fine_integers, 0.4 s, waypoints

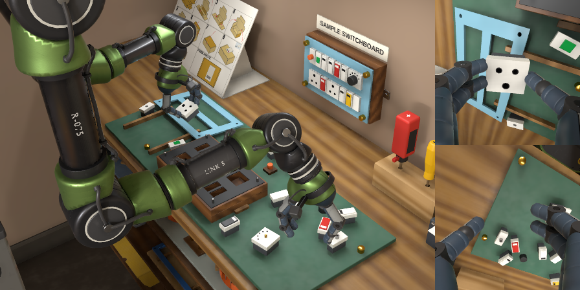R 456 -312 165, 0 0 -100, -53 85 0, 56, tips 0 -37 146, 12 36 147, -12 36 147. L 532 305 122, 31 6 -95, -94 -12 -32, 43, tips 0 29 145, 12 -31 147, -12 -30 147. Base. Camera -122 -948 1006, 41 69 -59, 84 -55 -6
45643,-31182,16508,-8633,30205,-2,5601,0,-3741,14553,1152,3573,14664,-1152,3567,14661,53184,30529,12151,-21597,18909,-2882,4272,0,2920,14471,1151,-3073,14671,-1151,-3050,14678,0,0,0

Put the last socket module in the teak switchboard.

45679,-31196,16579,-8608,30212,28,5652,0,-3838,14628,1151,3575,14669,-1151,3571,14664,50472,22741,12151,-12359,26634,-1538,2836,0,1131,13908,1151,-1481,14274,-1151,-1355,14296,6,-20,0
